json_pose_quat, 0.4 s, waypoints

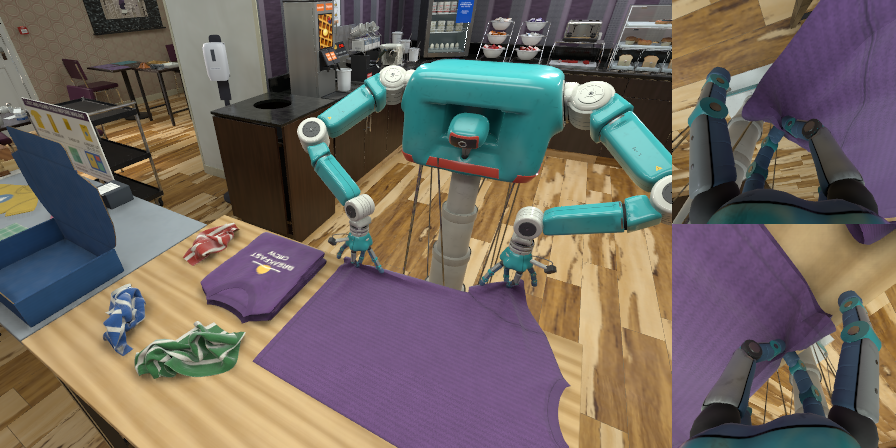R 378 -220 833, 1 0 -100, -100 0 -1, 0, tips 0 -7 123, 75 0 122, 0 7 123, -83 0 119. L 265 221 855, 0 -1 -100, 88 48 0, 0, tips 0 5 124, 75 0 122, 0 -8 123, -76 0 122. Base. Camera 1189 197 1590, -71 -44 -55, -51 86 -2
{"right": {"position": [0.378, -0.220, 0.833], "rotation": [0.003, -0.706, 0.709, -0.002], "gripper": 0.000, "thumb": [0.000, -0.007, 0.123], "index": [0.075, 0.000, 0.122], "middle": [0.000, 0.007, 0.123], "ring": [-0.083, 0.000, 0.119]}, "left": {"position": [0.265, 0.221, 0.855], "rotation": [0.004, 0.510, 0.860, -0.003], "gripper": 0.000, "thumb": [0.000, 0.005, 0.124], "index": [0.075, 0.000, 0.122], "middle": [0.000, -0.008, 0.123], "ring": [-0.076, 0.000, 0.122]}, "base": [0.000, 0.000, 0.000]}

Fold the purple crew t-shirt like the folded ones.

{"right": {"position": [0.343, -0.221, 0.835], "rotation": [0.001, -0.701, 0.713, 0.001], "thumb": [0.000, 0.016, 0.106], "index": [0.076, 0.000, 0.122], "middle": [0.000, -0.025, 0.095], "ring": [-0.085, 0.000, 0.117]}, "left": {"position": [0.232, 0.220, 0.874], "rotation": [0.003, 0.530, 0.848, -0.002], "thumb": [0.000, -0.021, 0.104], "middle": [0.000, 0.026, 0.094], "ring": [-0.075, 0.000, 0.122]}}
